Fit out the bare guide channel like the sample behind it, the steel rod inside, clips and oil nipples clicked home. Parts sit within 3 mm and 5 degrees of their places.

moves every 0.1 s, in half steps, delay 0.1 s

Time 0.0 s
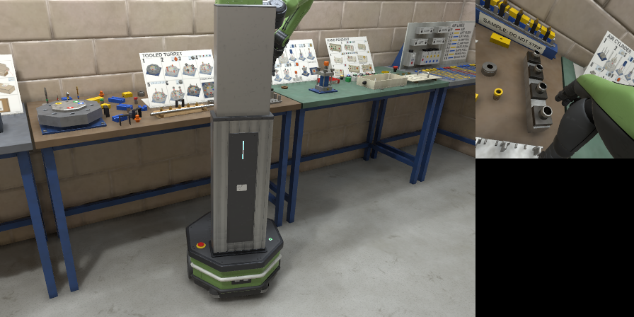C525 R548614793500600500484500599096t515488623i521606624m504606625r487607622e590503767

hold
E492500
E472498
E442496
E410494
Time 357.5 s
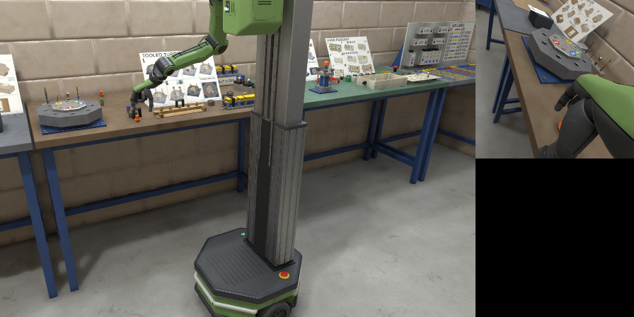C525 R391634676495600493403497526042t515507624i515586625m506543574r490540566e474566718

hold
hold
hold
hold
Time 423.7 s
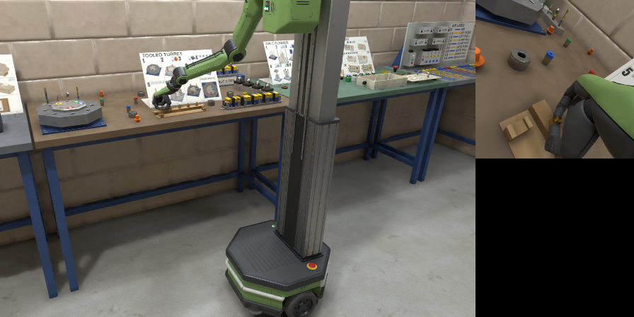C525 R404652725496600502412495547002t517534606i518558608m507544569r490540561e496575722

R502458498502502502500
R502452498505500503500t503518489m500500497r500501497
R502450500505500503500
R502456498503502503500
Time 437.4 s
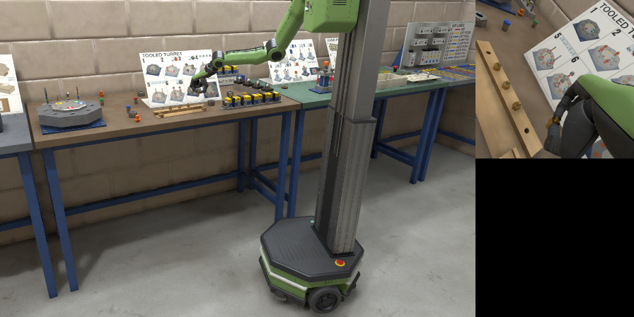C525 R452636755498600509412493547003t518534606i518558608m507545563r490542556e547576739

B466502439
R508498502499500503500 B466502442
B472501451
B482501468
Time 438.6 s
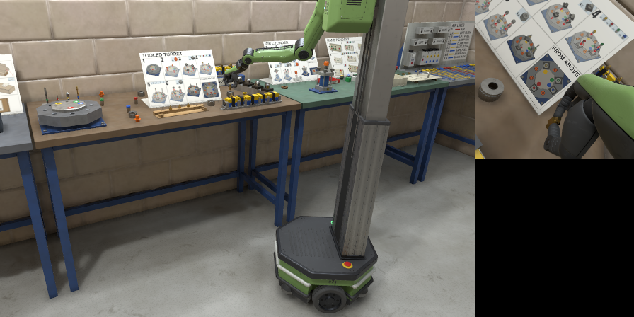C525 R491635785498600509423493564003t518534606i518558608m507545563r490542556e582576750

hold
hold
R505478503505498506500
R516458508509494511500
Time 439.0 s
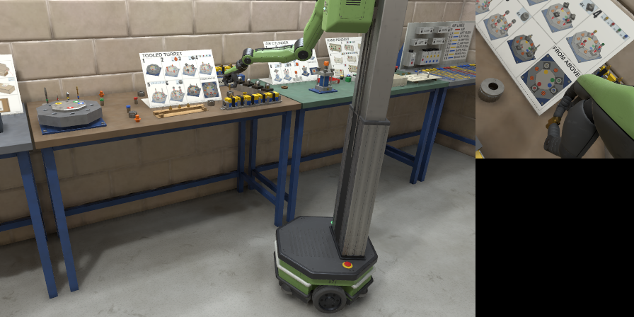C525 R491635785498600510423492564003t518534606i518558608m507545563r490542556e582576750

R544450511512490516500
R577452513512486518500
R602460509511482514500
R613472504508478507500
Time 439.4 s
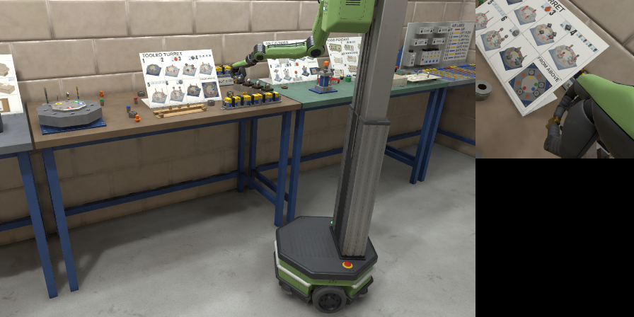C525 R502625788485597518420478555003t518534606i518558608m507545563r490542556e599573759

R615488500503478498500
R614502498498480488500
R613516497496484483500
R610528497491488479500
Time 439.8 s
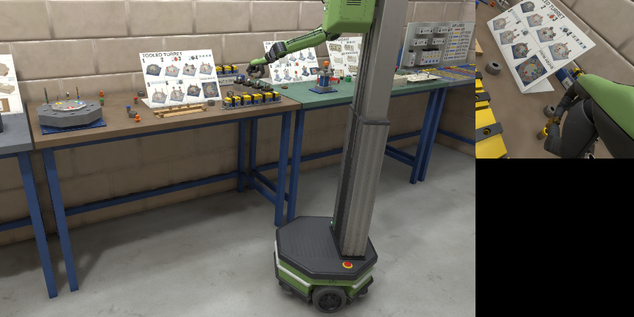C525 R527623789486597517411480542003t518534606i518558608m507545563r490542556e622554776

R601540499486500483500
R590548500484510487500
R565548502487516493500
R538538500489518499500
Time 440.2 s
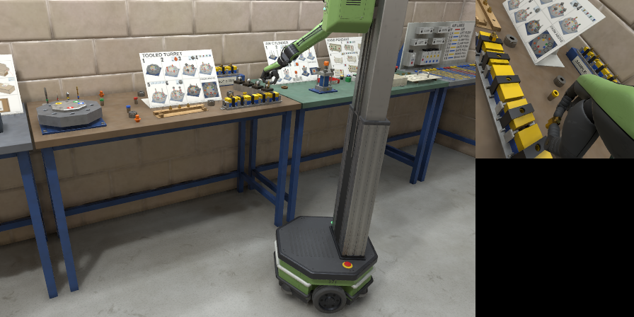C525 R547632788497600508411494544003t518534606i518558608m507545563r490542556e629541782

R517522499
hold
hold
hold
R500500500502502499500
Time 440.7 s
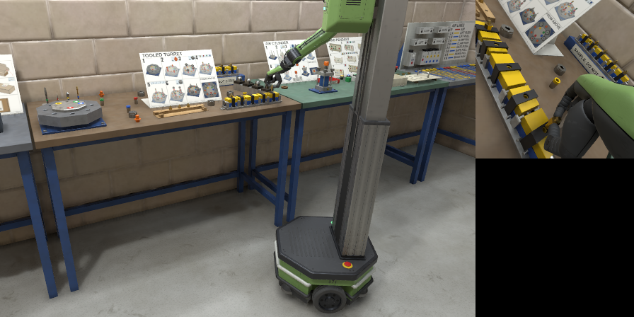C525 R550636788497600504414496550003t518534606i518558608m507545563r490542556e632544779

R500502500
R500506500502502499500
R501508502502502499500
R501508502
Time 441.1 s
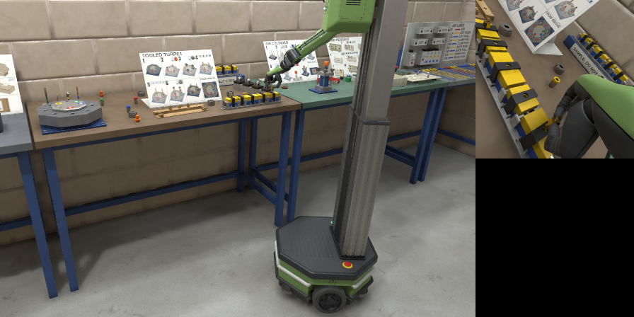C525 R551637788498600505414496551003t518534606i518558608m507545563r490542556e632545778

R500506500
R500508500
R500508500
R499510498
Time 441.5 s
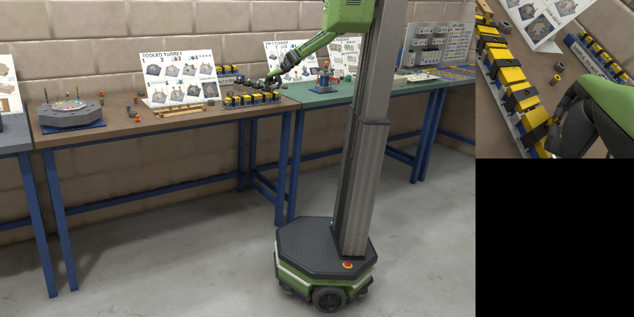C525 R551639789498600506415496552003t518534606i518558608m507545563r490542556e633548776

R499510498
R500510500500500500500
R500510500
R500508500
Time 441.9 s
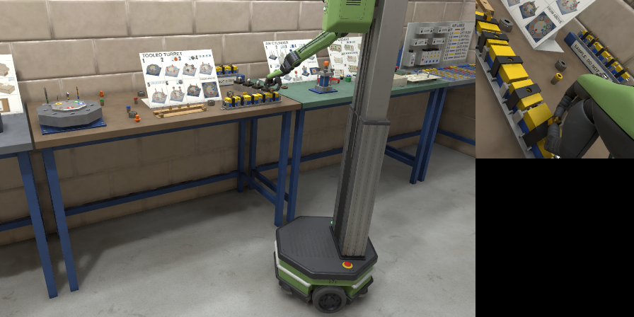C525 R551641789498600506415495552003t518534606i518558608m507545563r490542556e633550775

hold
hold
Rt500509495i502491495
Rt500499500i500499500
